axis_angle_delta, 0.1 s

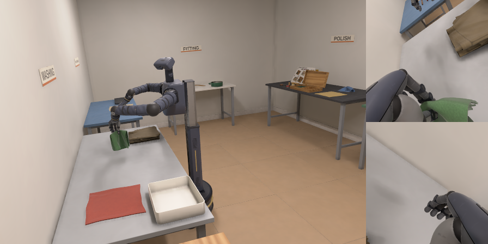R 500 -247 222, -1 0 -100, 100 0 -1, 65, tips 15 7 124, 21 87 125, 4 87 125, -13 87 121, -28 90 109. L 515 243 207, 1 0 -100, -32 95 0, 5, tips 16 -30 125, 23 -51 126, 7 -50 126, -13 -48 121, -28 -49 109. Base. Camera 280 2251 835, -13 -95 -29, -98 16 -8

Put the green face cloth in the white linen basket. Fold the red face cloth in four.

right position: 0.0 0.0 0.0; rotation: 0.13 -0.98 -0.13 0.1
left position: -1.8 0.6 1.3; rotation: -0.01 0.00 -1.00 2.3; gripper: 0.0; thumb: 0.3 -3.5 -1.5; index: -0.4 2.1 -1.0; middle: -0.1 1.0 -0.5; ring: 0.0 0.0 0.0; little: 0.0 0.0 0.0
